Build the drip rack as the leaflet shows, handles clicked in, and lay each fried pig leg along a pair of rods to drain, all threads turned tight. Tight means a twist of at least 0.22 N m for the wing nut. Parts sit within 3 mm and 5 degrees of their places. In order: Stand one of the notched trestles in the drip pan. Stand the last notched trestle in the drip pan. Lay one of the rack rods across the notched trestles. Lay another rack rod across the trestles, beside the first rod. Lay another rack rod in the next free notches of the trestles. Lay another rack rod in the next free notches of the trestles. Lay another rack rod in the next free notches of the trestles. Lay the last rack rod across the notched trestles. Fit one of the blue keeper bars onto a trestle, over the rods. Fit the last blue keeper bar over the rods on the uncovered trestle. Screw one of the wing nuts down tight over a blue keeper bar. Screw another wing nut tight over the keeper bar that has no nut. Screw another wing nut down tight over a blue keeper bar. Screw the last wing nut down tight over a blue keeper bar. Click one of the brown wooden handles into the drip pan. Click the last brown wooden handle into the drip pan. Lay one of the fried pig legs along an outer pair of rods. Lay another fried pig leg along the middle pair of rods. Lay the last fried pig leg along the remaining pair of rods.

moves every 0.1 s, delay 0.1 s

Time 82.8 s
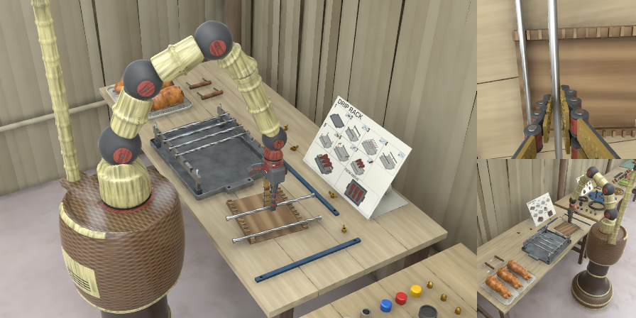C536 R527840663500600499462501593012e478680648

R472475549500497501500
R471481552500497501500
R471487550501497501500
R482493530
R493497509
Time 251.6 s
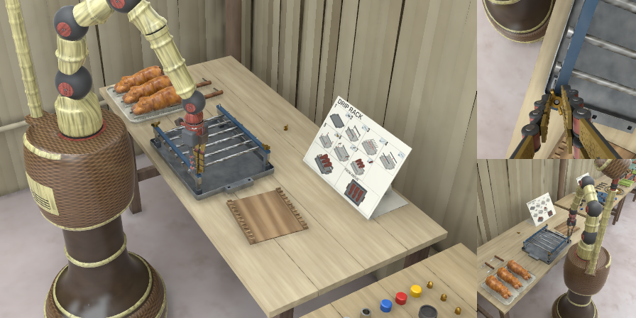C536 R461832701500600500570500571015e409674713

R500498499500559499500
R500498499500559499500
R500498499500559499500
R500498499500558499500
R500498499500558499500
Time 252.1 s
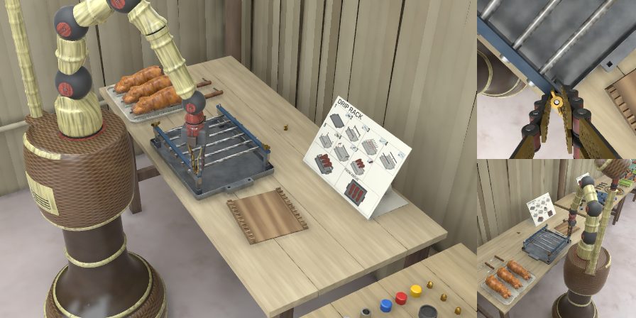C536 R461832701500600500595500468015e409674712

R500498499499559499500
R500498499499559499500
R500498499499558499500
R500498499499554499500
R499498499499534499500
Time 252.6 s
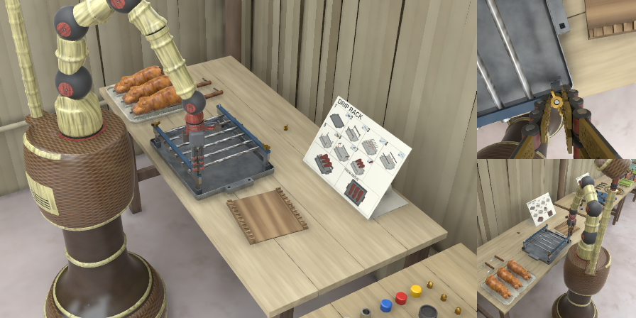C536 R461832701500600500515500401015e409674712

R499498498499512499500
hold
hold
R500498499499499500533
hold
hold
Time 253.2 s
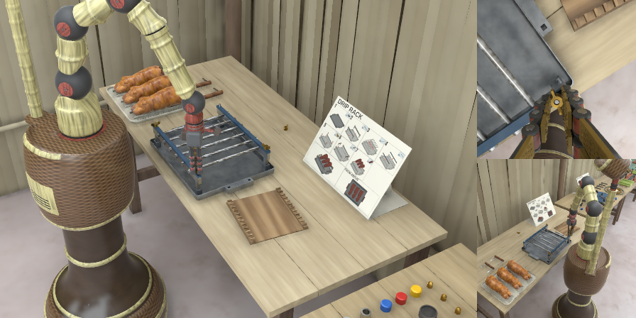C536 R461833701500600500494500400015e409674712

R499498499499498499500
R498498500500497500500
R498498500500496500500
R499497500500491500500
R498497500500483500500
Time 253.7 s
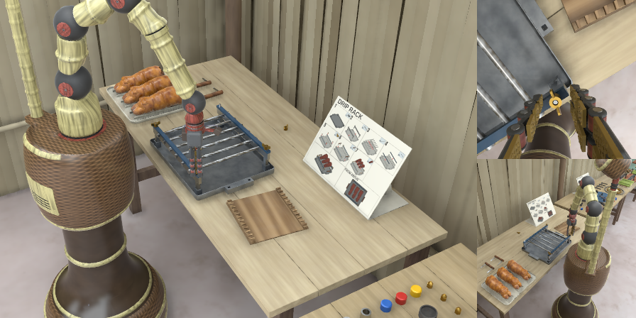C536 R462832701501600500498500400045e409674712

R499497500500467500500
R499498500500451500500
R499498500500444500500
R498498500500443500500
R498498500500443500500
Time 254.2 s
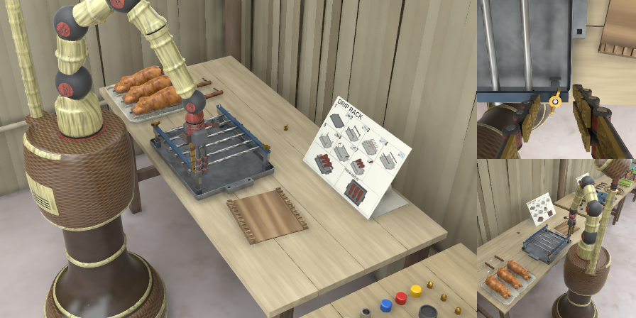C536 R462832701500600500563500422048e408674713

R498499500500442500500
R499499500500442500500
R499498500500443500500
R499498500500443500500
R498498500500442500500
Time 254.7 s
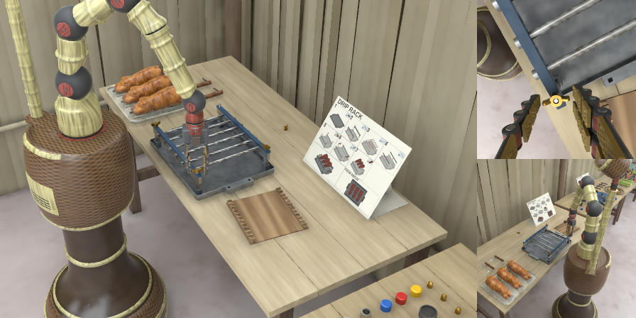C536 R462832701500600500598500520048e408674713

R499499500500442500500
R499499499500443500500
R499498499500443500500
R498498500500442500500
R498498500500442500500
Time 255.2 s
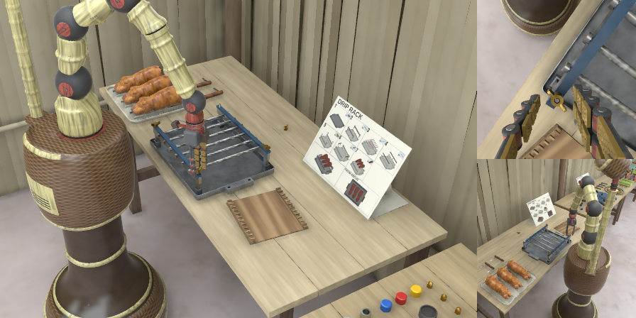C536 R462832701500600500527500596048e408674713

R499499500500443499500
R499499500500443499500
R498498500499442500500
R499498500499442500500
R499498500500443500500
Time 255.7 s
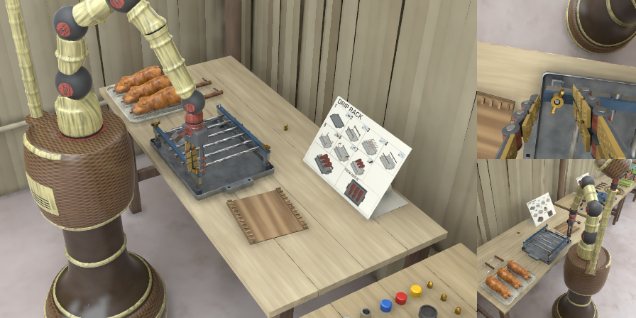C536 R461832701501600500427501568048e408674713

R499499500500443500500
R499498500500442500500
R499498500500442500500
R499498500500443500500
R498499500499443500500
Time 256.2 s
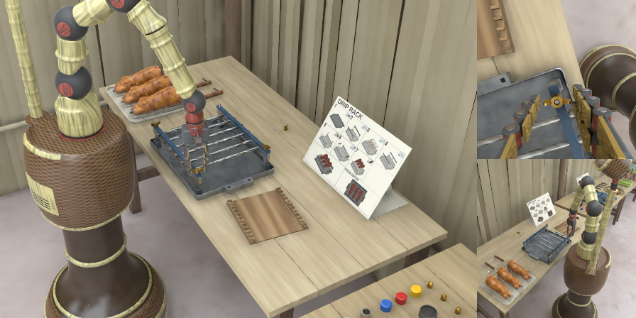C536 R462832701500600500406500466048e408674713

R498499500500446499500
R498498500500467500500
R499498500500489500500
hold
hold
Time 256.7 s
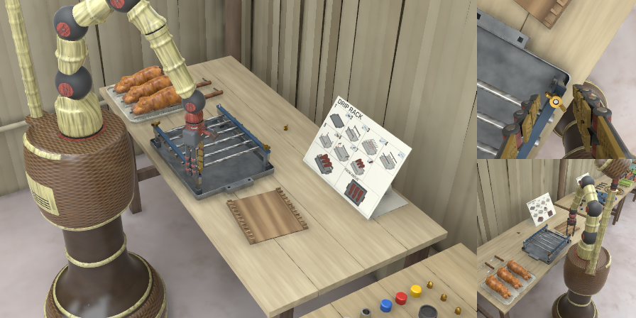C536 R462832701501600500453500412048e408674713

R499498500500499500460
R498498501500498500500
R498499501500498500500
R499500500
R499500500
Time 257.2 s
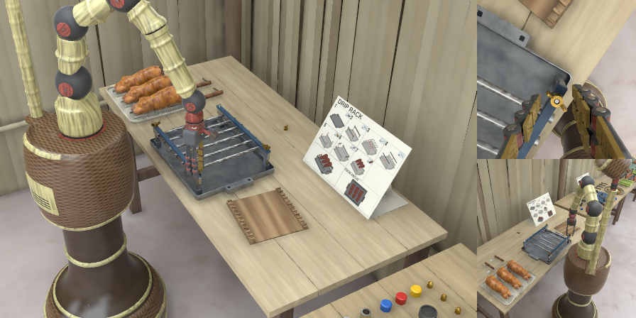C536 R461832701500600500455500411044e408674713

hold
R498499500500505499500
R499499500500514499500
R499498499500531500500
R499498499500548500500
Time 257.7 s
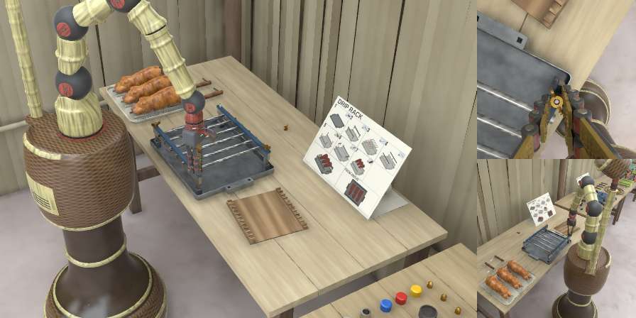C536 R461832701501600500447500415016e409674713

R499498499500556500500
R499498498500557500500
R499498498500557500500
R499498499500557500500
R499498499500557500500
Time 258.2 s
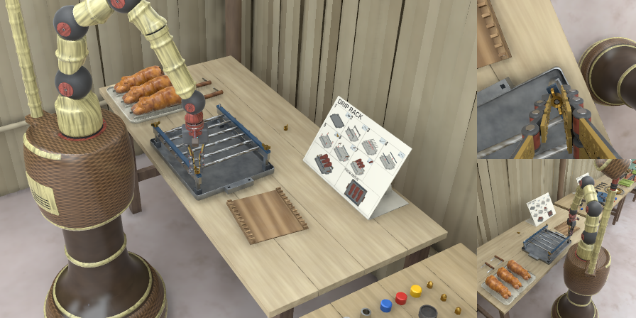C536 R461833701501600500400501499015e409674713

R499498499500557500500
R499498499500557500500
R499498499500557500500
R499498499500557500500
R499498499500557499500
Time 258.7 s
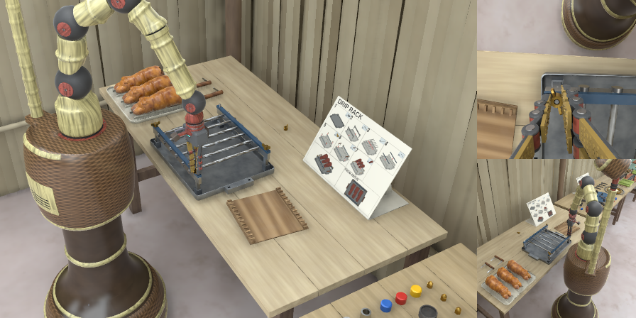C536 R462833701500600500452500588015e409674713

R499498499500557499500
R499498499500558499500
R499498500500558499500
R499498500500557499500
R500498500500557499500
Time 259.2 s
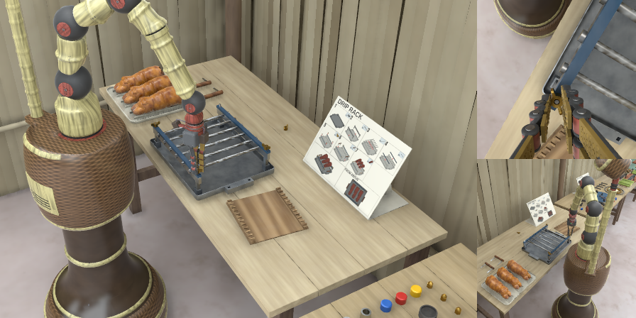C536 R461833701500600500556500583015e409674712

R500498500500557499500
R499498499500557499500
R499498499500557499500
R500498499500557499500
R500498499500557499500
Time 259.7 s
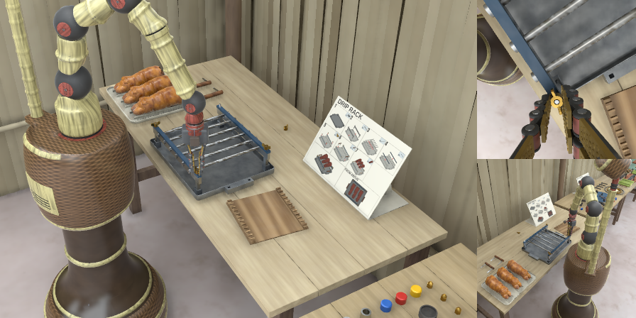C536 R461833701500600500600500490015e409674712

R500497499500558499500
R500497499500554499500
R500497499499534499500
R499498499499514499500
hold
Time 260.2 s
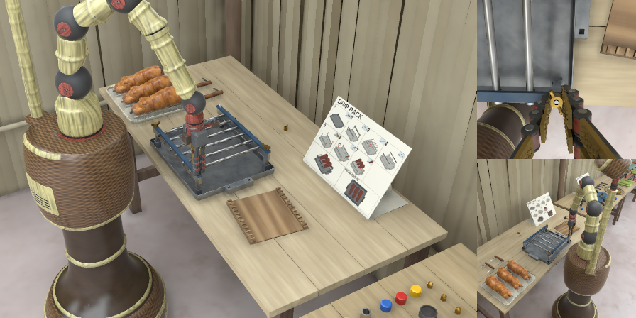C536 R461833701500600500554500416016e409674712

hold
R499498499500511500500
R499498499500517500500
R499498500499513499500
R499498500499507499500
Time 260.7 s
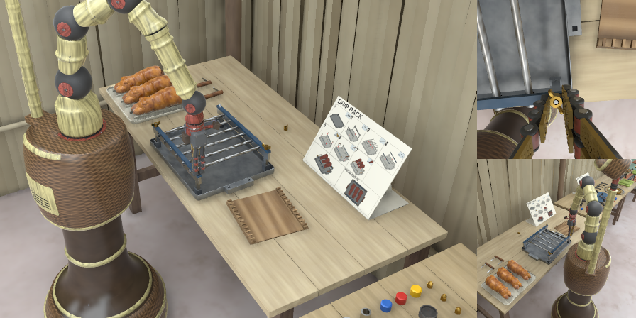C536 R461833701500600500543500410018e409674712

hold
hold
R499498500500503500518
hold
hold
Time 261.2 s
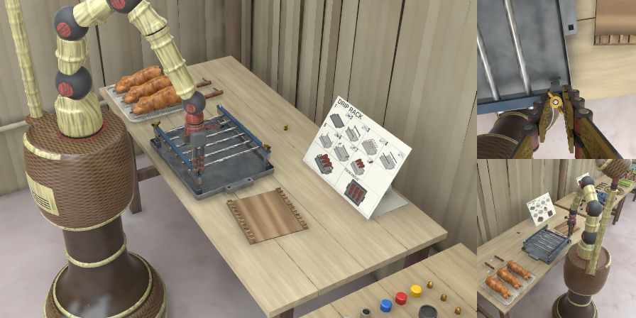C536 R461833701500600500540500408018e409674712

hold
hold
hold
hold
hold
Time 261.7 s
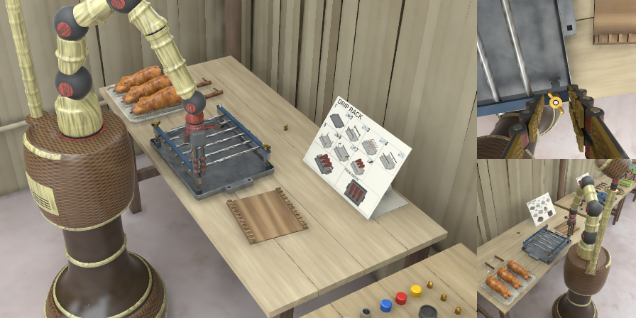C536 R462832701500600500538500407036e409674712

R500491501
R502478504
R511473515500499499500
R524480532500498499500
R536489544499495499500
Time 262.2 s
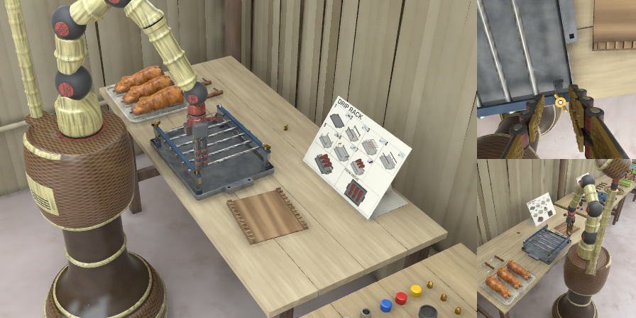C536 R465825706501600500539499408036e405671715

R539496548500492500500
R539498548500491499500
R538498547500490498500
R537499548501489498500
R538500548501489498500
